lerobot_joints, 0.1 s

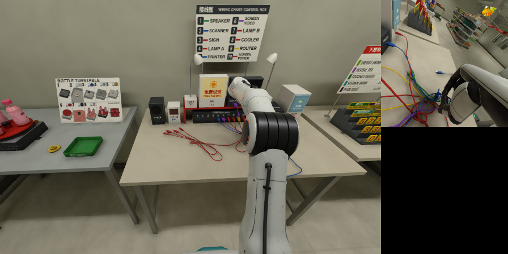R joints 10 32 71 -70 107 82, 651 -247 94, 6 -3 -100, -49 -87 0, 0, tips 24 58 155, 27 73 157, 9 64 89, -15 61 79, -31 59 72. Torso joints 341. Base. Head -3 37. Camera 29 151 622, 80 -4 -60, -5 -100 0
{"j1.pos": 10.1, "j2.pos": 32.5, "j3.pos": 70.5, "j4.pos": -69.8, "j5.pos": 106.6, "j6.pos": 81.6, "grip.pos": 0, "thumb_x.pos": 24.3, "thumb_y.pos": 57.5, "thumb_z.pos": 154.6, "index_x.pos": 26.8, "index_y.pos": 73.1, "index_z.pos": 156.6, "middle_x.pos": 9.5, "middle_y.pos": 64.4, "middle_z.pos": 88.7, "ring_x.pos": -14.7, "ring_y.pos": 61.1, "ring_z.pos": 79.3, "little_x.pos": -31.2, "little_y.pos": 59.4, "little_z.pos": 72.3, "t1.pos": 340.8, "forward.pos": 0.0, "left.pos": 0.0, "turn_left.pos": 0.0, "pan.pos": -2.9, "tilt.pos": 36.9}

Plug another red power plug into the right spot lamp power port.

{"j1.pos": 10.1, "j2.pos": 32.2, "j3.pos": 70.1, "j4.pos": -70.2, "j5.pos": 107.2, "j6.pos": 80.8, "grip.pos": 0, "thumb_x.pos": 26.6, "thumb_y.pos": 69.6, "thumb_z.pos": 148.0, "index_x.pos": 29.0, "index_y.pos": 61.4, "index_z.pos": 150.4, "middle_x.pos": 9.4, "middle_y.pos": 63.8, "middle_z.pos": 88.9, "ring_x.pos": -14.6, "ring_y.pos": 61.2, "ring_z.pos": 79.1, "little_x.pos": -30.2, "little_y.pos": 58.9, "little_z.pos": 72.8, "t1.pos": 340.8, "forward.pos": 0.2, "left.pos": 0.0, "turn_left.pos": 0.0, "pan.pos": -2.9, "tilt.pos": 36.9}
